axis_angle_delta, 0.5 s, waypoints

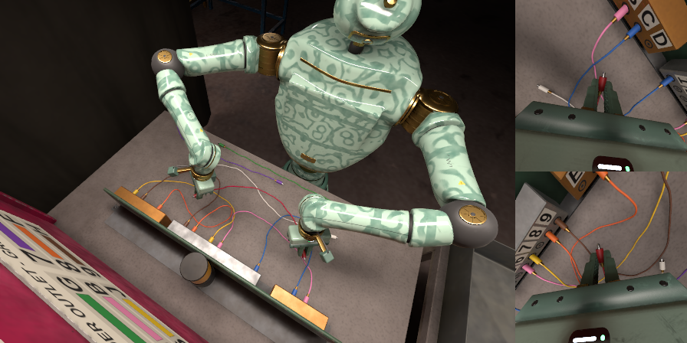R 471 -270 100, 22 -15 -96, -56 -83 0, 11. L 462 129 100, 20 15 -97, 58 -81 0, 12. Base. Camera 690 65 842, -47 -24 -85, -50 86 4

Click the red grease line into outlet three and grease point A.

right position: 4.8 19.1 -0.2; rotation: 0.01 0.00 1.00 29.2; gripper: 0.0
left position: 6.0 9.3 -0.5; rotation: -0.01 0.01 -1.00 30.8; gripper: 0.0
base: 0.0 0.0 0.0
